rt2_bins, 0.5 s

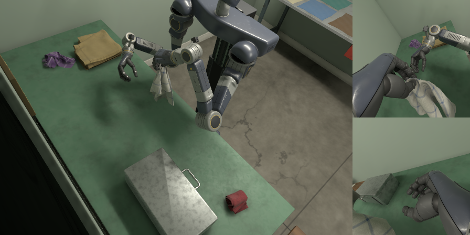R 416 -192 1038, -1 92 -38, 100 1 1, 26, tips 15 27 125, 21 68 125, 4 68 126, -12 67 121, -28 70 109. L 345 -30 1209, -9 -24 -97, -38 91 -19, 0, tips 16 -48 121, 21 -59 126, 5 -57 125, -13 -53 122, -27 -54 109. Base. Camera 936 664 2041, -43 -40 -80, -77 63 10

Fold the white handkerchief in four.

0 126 129 117 140 129 108 186 128 128 128 128 128 128 128 128 128 128 128 128 128 128 128 146 139 135 112 147 174 255 128 128 128 128 128 128 128 128 128 128 128 128 128 128 128 128 128 128
